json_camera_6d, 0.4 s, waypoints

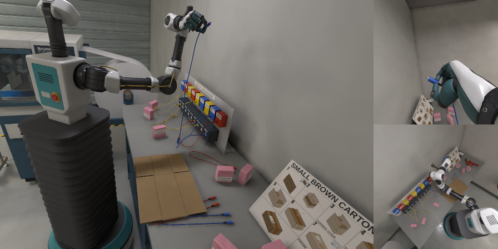R 88 -412 881, 78 61 -15, -5 -18 -98, 0, tips 17 37 104, 19 57 107, 6 44 65, -10 41 58, -20 38 54. Base. Camera 764, 9 -88 -47
{"arm": {"position": [0.088, -0.412, 0.881], "rotation": [0.629, -0.771, 0.103, -0.054, -0.175, -0.983], "gripper": 0.000, "thumb": [0.017, 0.037, 0.104], "index": [0.019, 0.057, 0.107], "middle": [0.006, 0.044, 0.065], "ring": [-0.010, 0.041, 0.058], "little": [-0.020, 0.038, 0.054]}, "base": [0.000, 0.000, 0.000]}

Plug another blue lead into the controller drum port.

{"arm": {"position": [0.088, -0.411, 0.882], "rotation": [0.629, -0.770, 0.104, -0.050, -0.173, -0.984], "gripper": 0.000, "thumb": [0.022, 0.059, 0.089], "index": [0.024, 0.034, 0.089], "middle": [0.006, 0.044, 0.065], "ring": [-0.010, 0.041, 0.058], "little": [-0.020, 0.038, 0.054]}, "base": [0.000, 0.000, 0.000]}
